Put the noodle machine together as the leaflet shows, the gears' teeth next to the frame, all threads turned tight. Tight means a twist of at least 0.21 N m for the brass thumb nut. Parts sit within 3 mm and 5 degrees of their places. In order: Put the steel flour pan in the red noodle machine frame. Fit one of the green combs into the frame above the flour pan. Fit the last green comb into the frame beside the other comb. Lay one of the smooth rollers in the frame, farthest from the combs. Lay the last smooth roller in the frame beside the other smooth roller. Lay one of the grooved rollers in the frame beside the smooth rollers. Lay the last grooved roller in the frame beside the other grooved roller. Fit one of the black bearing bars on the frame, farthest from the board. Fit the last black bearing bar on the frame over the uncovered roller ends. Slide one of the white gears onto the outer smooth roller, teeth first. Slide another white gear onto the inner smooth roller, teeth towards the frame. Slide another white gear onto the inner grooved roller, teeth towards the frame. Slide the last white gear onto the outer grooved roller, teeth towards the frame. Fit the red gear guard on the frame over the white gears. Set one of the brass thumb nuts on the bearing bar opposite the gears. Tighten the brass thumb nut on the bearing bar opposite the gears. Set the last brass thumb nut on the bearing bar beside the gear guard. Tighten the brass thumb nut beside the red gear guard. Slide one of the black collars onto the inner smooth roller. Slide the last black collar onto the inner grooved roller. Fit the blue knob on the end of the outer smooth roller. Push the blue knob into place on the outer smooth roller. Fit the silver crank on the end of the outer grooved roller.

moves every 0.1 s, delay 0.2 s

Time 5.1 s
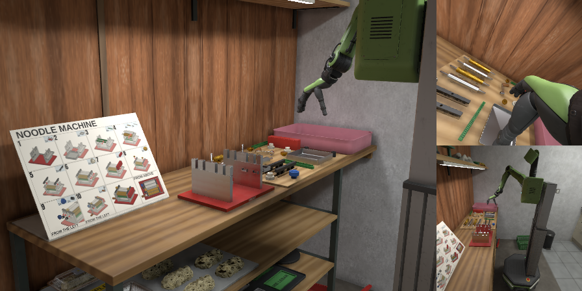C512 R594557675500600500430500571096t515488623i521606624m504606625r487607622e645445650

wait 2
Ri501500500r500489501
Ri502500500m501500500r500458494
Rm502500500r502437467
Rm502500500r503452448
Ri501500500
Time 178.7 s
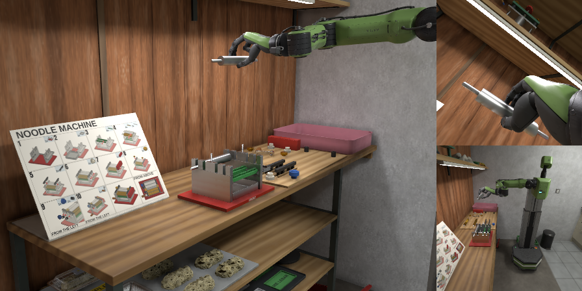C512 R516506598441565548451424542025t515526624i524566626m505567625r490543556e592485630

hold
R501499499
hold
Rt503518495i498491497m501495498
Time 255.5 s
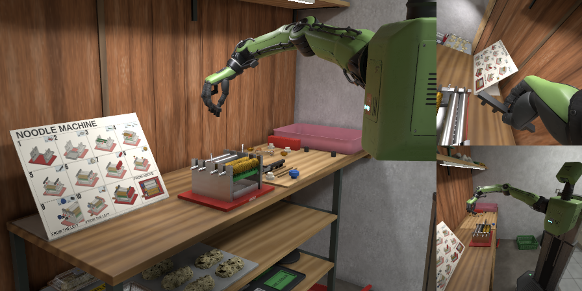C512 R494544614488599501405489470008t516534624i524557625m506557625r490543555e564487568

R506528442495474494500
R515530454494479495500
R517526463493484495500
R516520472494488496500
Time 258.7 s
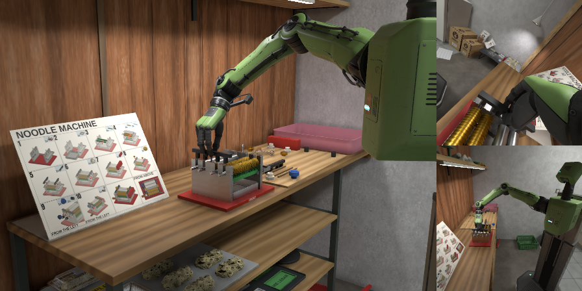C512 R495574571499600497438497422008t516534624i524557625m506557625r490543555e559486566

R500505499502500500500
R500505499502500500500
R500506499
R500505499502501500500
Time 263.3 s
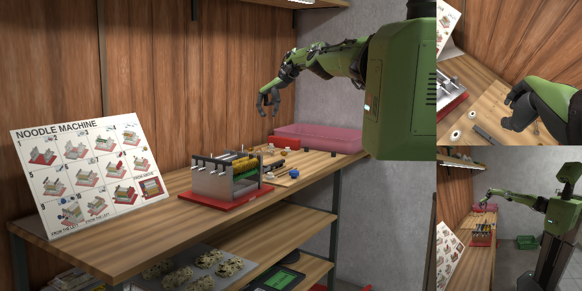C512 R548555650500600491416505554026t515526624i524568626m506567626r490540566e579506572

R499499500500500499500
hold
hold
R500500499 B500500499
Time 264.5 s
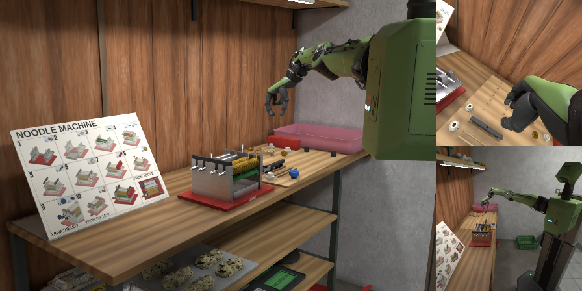C512 R555555652500600491418505557026t515526624i524568626m506567626r490540566e583506573

hold
R500501500
R500506500e500506500
R500514499e500515500
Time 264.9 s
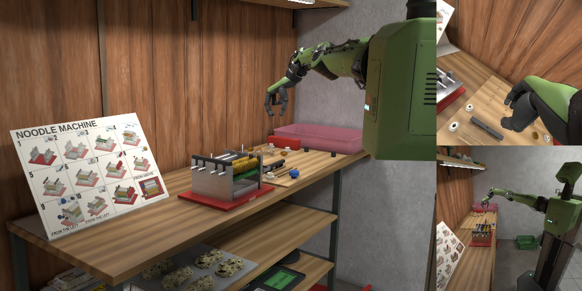C512 R555555652500600491418505557026t515526624i524568626m506567626r490540566e583506573

R500522500e500521500
R500527500e501522500
R500524500e501521500
R500521499e500521500
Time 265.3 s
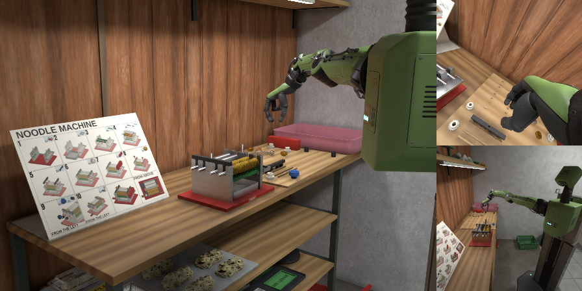C512 R555563652500600491418505557026t515526624i524568626m506567626r490540566e583511573

R500520499e500521500
R500520500e500521500
R500518500e499521500
R499514500e498520500
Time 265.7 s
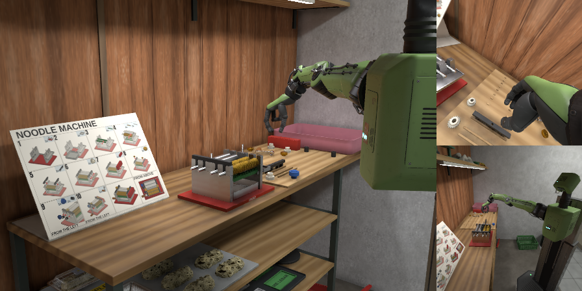C512 R555572651500600491418505557026t515526624i524568626m506567626r490540566e583520573

hold
hold
hold
hold
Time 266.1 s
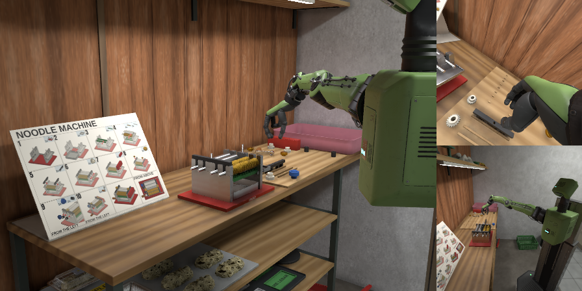C512 R555577652500600491418505557026t515526624i524568626m506567626r490540566e583528573

hold
hold
hold
hold
R501512500
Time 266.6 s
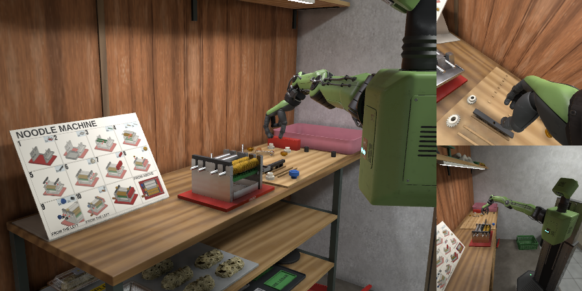C512 R555577652500600491418505557026t515526624i524568626m506567626r490540566e583527573

R501526501501500499500
R500535502502501499500
R500537502503501499500
R500534501504501499500
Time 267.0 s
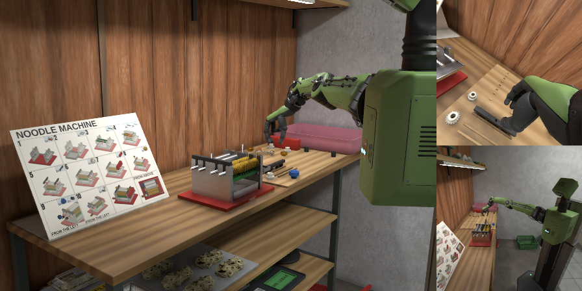C512 R555584652501600492418505557026t515526624i524568626m506567626r490540566e584528573

R500529500504501500500
R500525500504502501500
R501523499503502501500
R501519499503501501500
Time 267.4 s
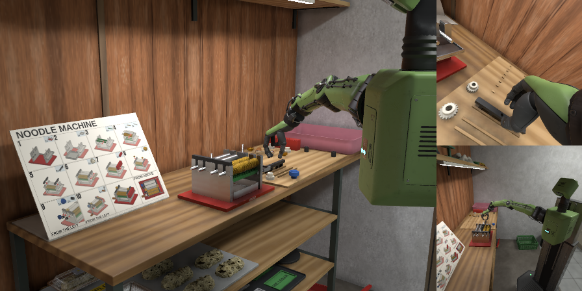C512 R555598652501600497419503559026t515526624i524568626m506567626r490540566e587530573

R500513499503501502500
R500507499
hold
hold
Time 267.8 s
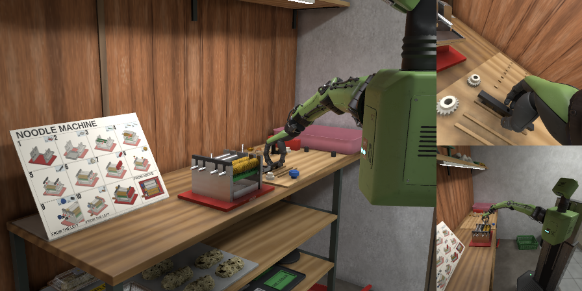C512 R555605652499600501421499561026t515526624i524568626m506567626r490540566e590532573

Rt500505500i500494500m500495500
Rt500506500i500493500m500494500
Ri500493499m500494499
Rt500504500i500493499m500494499
Rt500504500i500494500m500495500
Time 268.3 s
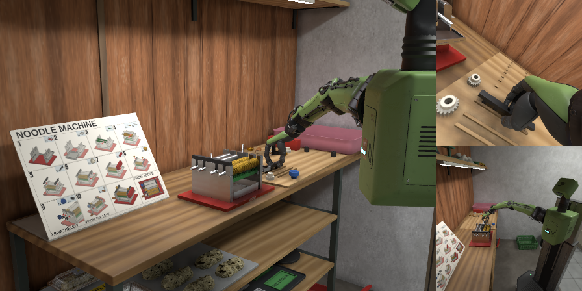C512 R555605652499600501421498561018t515530624i524563626m506563626r490540566e591532573

Rt500504500i500497500m500495500
Rt500504499i499499499m500499499
Rt501510497i498496498m500497498r500500498
Rt501515494i498493497m499494496r500500497
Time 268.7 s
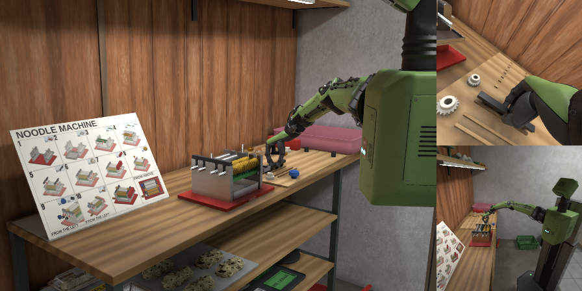C512 R555605652499600501421498561010t515532625i524558626m506558626r490540566e591532573

Rr500500497
Rt501515495i499491497m499492496r500500497
Rt502514496m500492497r500500497
Rr500500497
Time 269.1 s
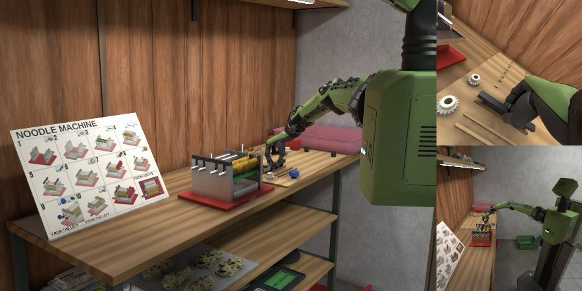C512 R555605652499600501421498561008t515535624i523558625m506558625r490540563e591532573

Rr500501497
hold
hold
Rr500501498
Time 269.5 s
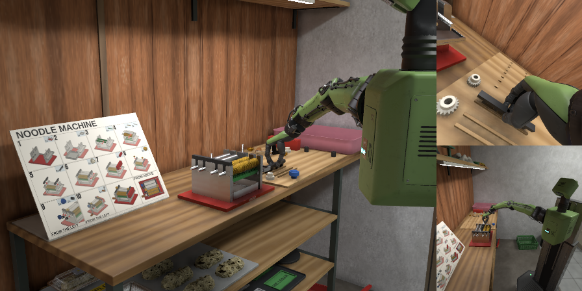C512 R555605652499600501421498561008t515534624i524558625m507558625r490541559e591532573

hold
R501499500
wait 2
R501500499
hold
R500493500499499499500
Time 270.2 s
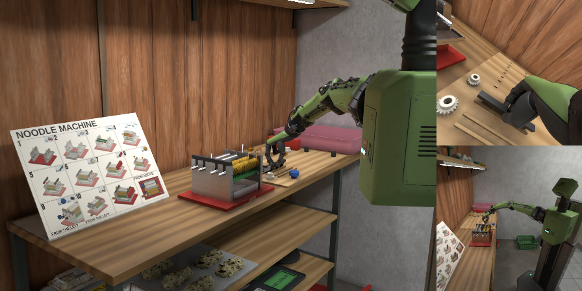C512 R555605652499600501421498561008t515534624i524558625m507558625r490542556e591532573

R500481500497498498500
R500468501496498498500
R499458501495498498500
R499455501496498499500
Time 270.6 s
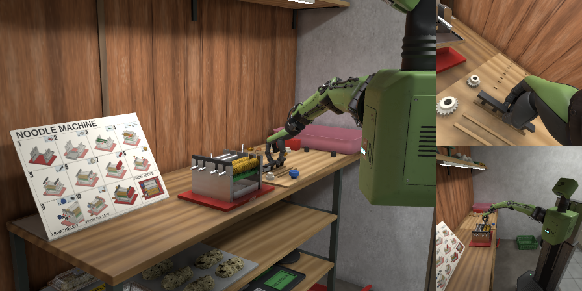C512 R556602652500600499420500560008t515534624i524557625m507558625r490542556e589531573

R500458500497499501500
R500465499
R501473499499500501500
R500482499
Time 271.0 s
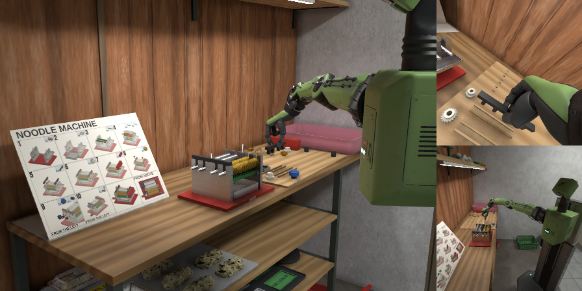C512 R555586653502600494418505558008t515534624i524557625m507558625r490542556e585528573

R500491499
hold
hold
hold
